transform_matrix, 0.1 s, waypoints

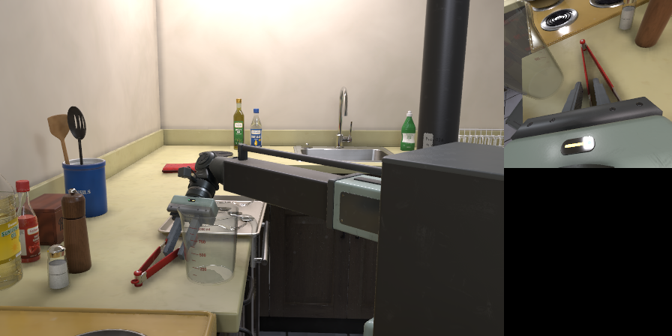R -112 734 20, -69 -37 -62, -48 88 1, 26. Camera -654 -128 410, 66 73 -19, 74 -67 0
matrix: -0.541 -0.480 -0.690 -0.112 -0.302 0.877 -0.373 0.734 0.785 0.006 -0.620 0.020; gripper: 0.026

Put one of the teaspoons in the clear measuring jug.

matrix: -0.542 -0.476 -0.693 -0.112 -0.297 0.879 -0.372 0.735 0.786 0.005 -0.618 0.027
